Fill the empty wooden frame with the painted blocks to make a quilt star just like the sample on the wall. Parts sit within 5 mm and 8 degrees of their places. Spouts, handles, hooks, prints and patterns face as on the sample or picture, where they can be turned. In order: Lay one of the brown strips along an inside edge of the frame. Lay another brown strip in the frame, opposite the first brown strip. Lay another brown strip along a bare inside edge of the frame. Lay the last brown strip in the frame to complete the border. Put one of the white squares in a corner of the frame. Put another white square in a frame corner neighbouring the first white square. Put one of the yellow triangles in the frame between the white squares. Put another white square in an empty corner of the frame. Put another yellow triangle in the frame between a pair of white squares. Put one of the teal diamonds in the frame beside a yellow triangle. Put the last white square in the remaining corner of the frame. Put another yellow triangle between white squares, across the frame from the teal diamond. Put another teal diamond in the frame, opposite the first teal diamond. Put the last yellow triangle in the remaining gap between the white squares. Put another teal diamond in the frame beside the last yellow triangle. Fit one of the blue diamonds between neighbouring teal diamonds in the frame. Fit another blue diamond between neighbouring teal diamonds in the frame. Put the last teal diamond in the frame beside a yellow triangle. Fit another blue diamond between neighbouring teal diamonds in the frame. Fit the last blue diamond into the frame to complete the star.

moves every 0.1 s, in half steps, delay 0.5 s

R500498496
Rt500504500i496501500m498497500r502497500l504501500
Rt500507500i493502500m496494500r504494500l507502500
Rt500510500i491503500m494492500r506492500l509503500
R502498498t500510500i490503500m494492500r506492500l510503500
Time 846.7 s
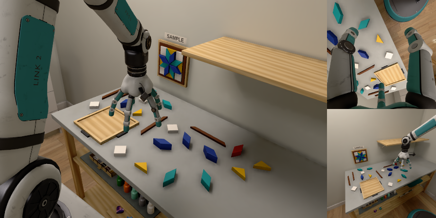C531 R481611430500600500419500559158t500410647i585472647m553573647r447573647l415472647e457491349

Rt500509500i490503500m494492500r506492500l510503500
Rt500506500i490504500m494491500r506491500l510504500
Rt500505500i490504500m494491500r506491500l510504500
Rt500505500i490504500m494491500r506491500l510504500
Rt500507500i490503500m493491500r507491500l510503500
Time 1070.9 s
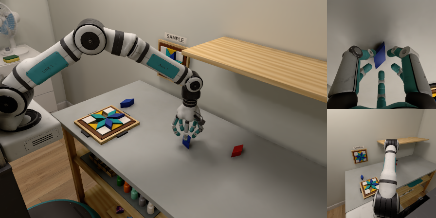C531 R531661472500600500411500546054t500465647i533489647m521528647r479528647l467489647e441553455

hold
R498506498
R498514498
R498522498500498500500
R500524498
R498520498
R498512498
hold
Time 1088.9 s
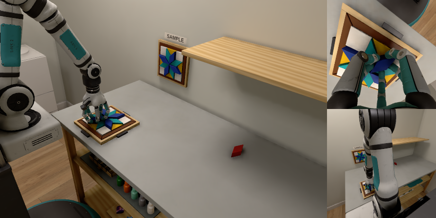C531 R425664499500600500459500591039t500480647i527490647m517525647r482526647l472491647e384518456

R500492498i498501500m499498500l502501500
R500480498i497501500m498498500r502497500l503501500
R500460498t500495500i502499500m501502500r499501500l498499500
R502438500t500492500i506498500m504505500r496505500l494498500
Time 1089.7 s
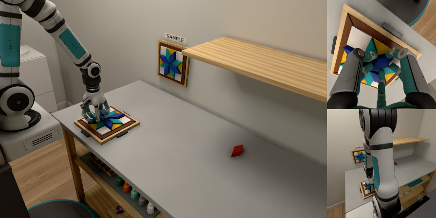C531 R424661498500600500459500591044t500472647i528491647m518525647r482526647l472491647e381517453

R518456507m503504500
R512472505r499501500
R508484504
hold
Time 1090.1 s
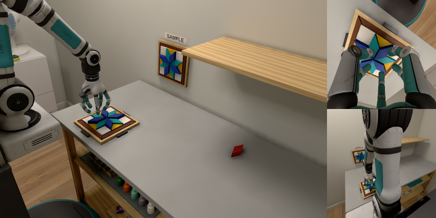C531 R426646500501600500459500591066t500459647i538488647m524533647r476534647l462488647e372516444

hold
hold
hold
hold
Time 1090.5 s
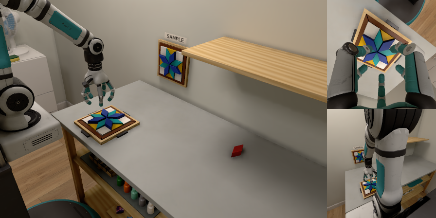C531 R429637501500600500459500591080t500452647i545485647m528538647r472539647l455485647e371516442

hold
hold
hold
hold
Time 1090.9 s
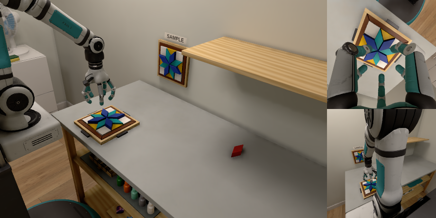C531 R430637502500600500459500591080t500452647i545485647m528538647r472539647l454485647e371516442

hold
hold
hold
hold
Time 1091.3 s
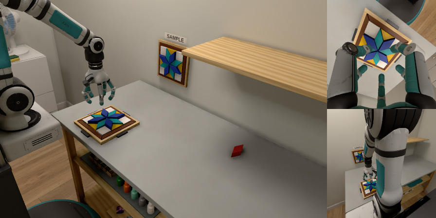C531 R430637502500600500459500591080t500452647i545485647m528538647r472539647l454485647e371516442

hold
hold
hold
hold
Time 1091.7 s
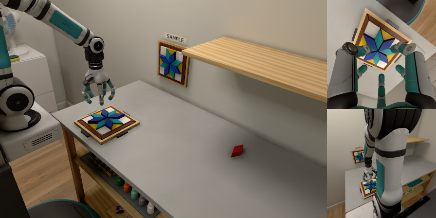C531 R430637502500600500459500591080t500452647i545485647m528538647r472539647l454485647e371516442

done
